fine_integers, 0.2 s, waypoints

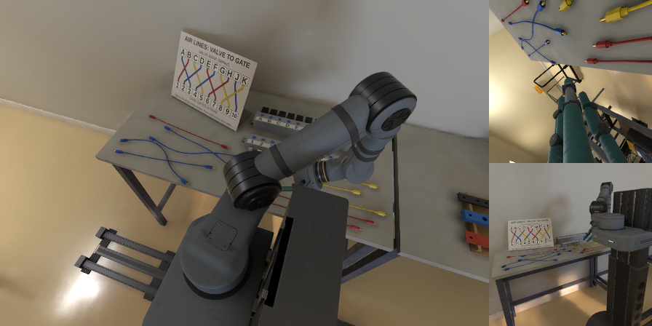R 49 -297 116, 85 14 -52, -48 -24 -85, 29. Base. Camera -39 100 800, 19 -54 -82, -95 -32 0
4857,-29680,11603,-18313,13220,-9032,2946,0,0,0

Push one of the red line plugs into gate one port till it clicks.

2768,-29443,9903,-16769,13997,-9542,2946,-1,1,0
